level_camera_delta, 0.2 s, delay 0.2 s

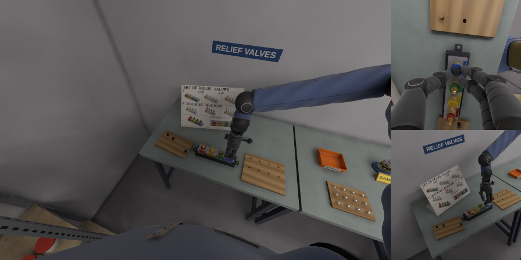R 197 728 436, 0 100 1, -31 1 -95, 16, tips 0 -21 177, 15 20 179, -15 16 178. Base. Camera 820, 0 77 64, 100 0 0

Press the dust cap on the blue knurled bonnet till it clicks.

R499497500500500500503t500499500i500500499m500504500 B500500500
